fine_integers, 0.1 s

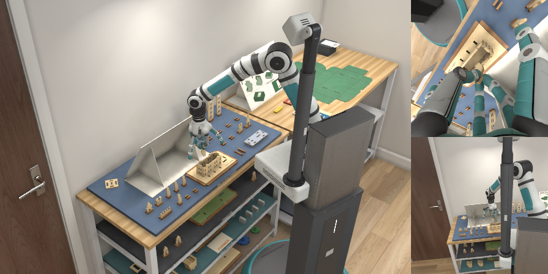R 399 333 180, -7 -6 -100, 100 5 -8, 3, tips 0 -8 146, 89 -29 145, 6 8 147, -6 8 147, -90 -30 145. Base. Camera -1073 1237 1461, 69 -43 -58, -54 -84 -1
39877,33309,17984,-21512,-22718,1504,326,0,-843,14553,8922,-2916,14488,609,837,14728,-597,816,14689,-8981,-2968,14520,0,0,0

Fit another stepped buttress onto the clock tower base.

40870,32883,17662,-23241,-20957,1500,0,0,469,13697,8928,-2929,14480,-190,7,14108,498,-596,13581,-8969,-2973,14527,3,-4,0
